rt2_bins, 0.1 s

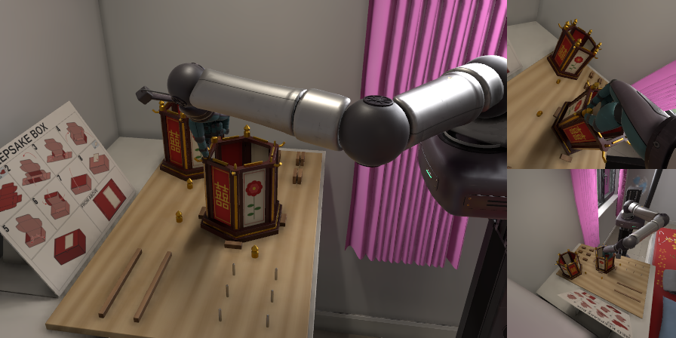R 617 -26 226, -2 -10 -99, -3 -99 10, 1, tips 14 35 124, 16 58 125, 6 45 63, -10 43 56, -22 42 51. Base. Camera 382 906 696, 12 -87 -48, -99 -13 0

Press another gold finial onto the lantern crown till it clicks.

0 128 128 128 128 128 128 241 128 126 128 128 130 128 128 128 128 128 128 128 128 128 128 128 128 128
